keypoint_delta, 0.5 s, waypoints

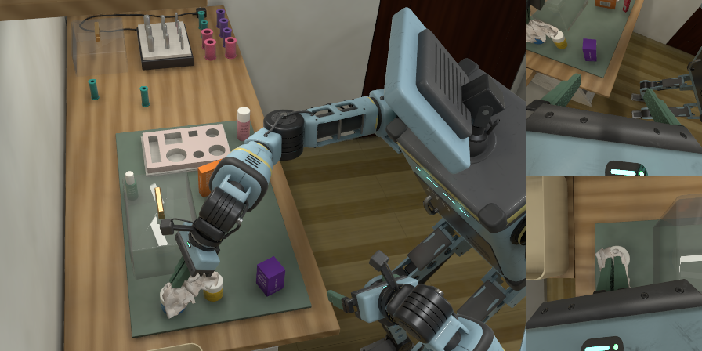R -137 1056 759, -45 87 -20, -40 1 92, 3. L 229 949 677, -30 66 69, 92 2 38, 110. Base. Camera 1155, 3 70 72, 100 -4 0

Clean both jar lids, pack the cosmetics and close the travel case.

R497528499501500495497500503 L500500500 B500500500
